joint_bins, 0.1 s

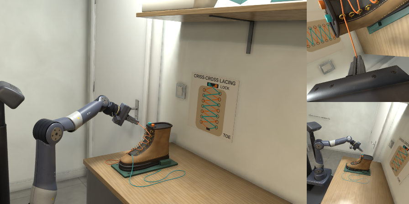R joints -26 12 61 -38 57 133, 595 128 196, 86 -17 -48, -47 10 -88, 1. Torso joints 172. Base. Camera -205 -1167 642, 56 80 -21, 83 -56 6

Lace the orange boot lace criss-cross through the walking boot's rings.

128 118 137 135 114 132 0 128 128 128 128
